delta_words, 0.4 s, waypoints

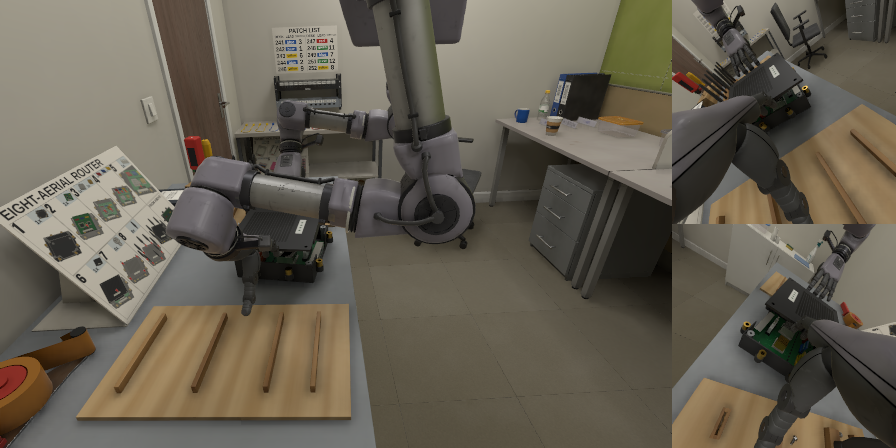R -119 411 914, 8 100 -1, -12 0 -99, 96, tips 16 -38 107, 29 132 104, 5 133 105, -19 133 102, -45 125 81. L -156 413 534, 8 100 0, -8 0 -100, 96, tips 15 37 107, 29 -132 104, 5 -134 105, -19 -133 101, -45 -125 82. Base. Camera 1366, -2 47 88, 100 3 0

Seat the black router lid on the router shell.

R left 1 up 1 near 6 ccw 1t500500500i500501500m500519484r500501500l500500500 L up 1 away 7 tipaway 0t500500500i500500500m500480482r500500500l500500500 B501488477
